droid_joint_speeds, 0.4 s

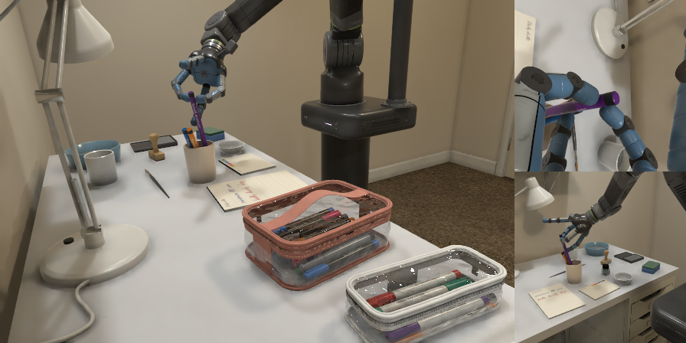R joints -62 36 -66 114 -73 -56 147, 590 201 206, 57 58 -58, 79 -59 18, 9, tips 0 -13 132, 101 0 140, -1 12 132, -57 0 154. Camera 807 1006 329, -39 -86 -34, -90 43 -6

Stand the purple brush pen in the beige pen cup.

[0.13, 0.19, 0.15, 0.11, 0.29, -0.12, -0.29, 1.00, 0.000, 0.000, 0.000, 0.000, 0.000, 0.000, 0.000, 0.000, 0.000, 0.000, 0.000, 0.000]
